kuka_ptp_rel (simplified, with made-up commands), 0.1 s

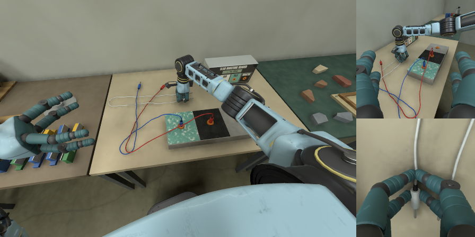R joints 63 20 -54 47 56 -89 25, 612 -224 15, 1 4 -100, 99 -12 0, 0, tips 19 -5 131, 19 5 132, -19 12 130, -19 -13 131. L joints 4 20 22 139 -80 86 -124, 373 141 312, 30 -94 -16, -95 -30 -4, 112, tips 19 66 131, 19 -66 131, -19 -66 131, -19 66 131. Torso joints 692. Base. Camera 122 -24 562, 55 -20 -81, -34 -94 0

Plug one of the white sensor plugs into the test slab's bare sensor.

R: SET_thumb({thumb_x 0.1, thumb_y -1.0, thumb_z 1.3})
R: SET_index({index_x 0.0, index_y 0.0, index_z 1.0})
